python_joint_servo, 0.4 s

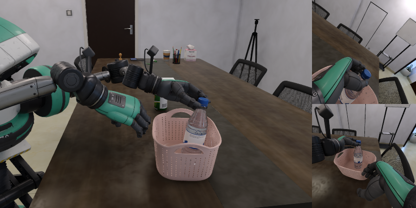R joints 130 20 -83 84 -76 54 -135, 588 144 179, -28 48 -83, 85 53 2, 41, tips 15 19 124, 21 75 125, 4 75 125, -12 76 122, -28 78 109. L joints -42 112 82 114 34 -78 155, 705 334 207, 90 -19 -38, -19 -98 4, 22, tips 14 -37 124, 23 -74 128, 4 -73 128, -13 -80 121, -28 -82 109. Torso joints 45. Camera 968 -314 444, -51 79 -33, 84 55 2
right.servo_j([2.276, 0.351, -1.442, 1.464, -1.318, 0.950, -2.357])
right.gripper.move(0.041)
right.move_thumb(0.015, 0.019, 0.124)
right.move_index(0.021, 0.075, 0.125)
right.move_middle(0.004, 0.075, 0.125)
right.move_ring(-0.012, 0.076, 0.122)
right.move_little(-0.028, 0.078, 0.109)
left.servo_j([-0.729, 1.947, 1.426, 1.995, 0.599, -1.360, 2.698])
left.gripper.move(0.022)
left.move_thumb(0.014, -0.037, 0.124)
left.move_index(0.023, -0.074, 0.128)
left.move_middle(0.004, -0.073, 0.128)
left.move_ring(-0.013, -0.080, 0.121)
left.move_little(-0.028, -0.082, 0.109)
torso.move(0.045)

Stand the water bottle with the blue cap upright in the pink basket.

right.servo_j([2.276, 0.353, -1.443, 1.467, -1.319, 0.948, -2.356])
right.move_thumb(0.015, 0.018, 0.124)
right.move_index(0.021, 0.075, 0.126)
right.move_little(-0.027, 0.078, 0.109)
left.servo_j([-0.772, 1.748, 1.387, 2.173, 0.318, -1.074, 2.802])
left.gripper.move(0.007)
left.move_thumb(0.020, -0.054, 0.118)
left.move_index(0.022, -0.062, 0.126)
left.move_middle(0.004, -0.068, 0.127)
